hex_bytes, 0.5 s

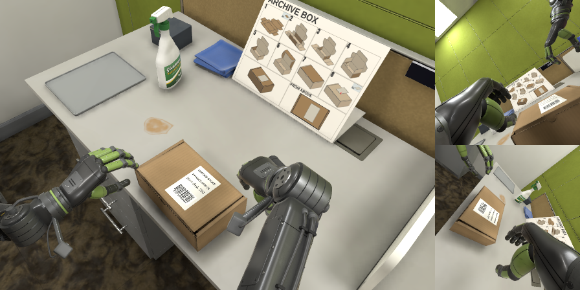R 89 604 379, 16 98 13, -49 -4 87, 59, tips 15 10 124, 21 84 125, 4 84 125, -12 85 122, -27 87 109. L -194 628 454, 63 54 55, -39 84 -38, 34, tips 15 -22 124, 21 -72 125, 4 -71 125, -12 -72 121, -28 -74 110. Base. Camera 781, 1 76 65, 100 -1 0

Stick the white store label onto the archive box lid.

7F880A80380080080061A800800800800800800800800800800800800800800800898993AB74017B883D7C67FF8328018007CD8018007CD8008007C28018037CD801800800800
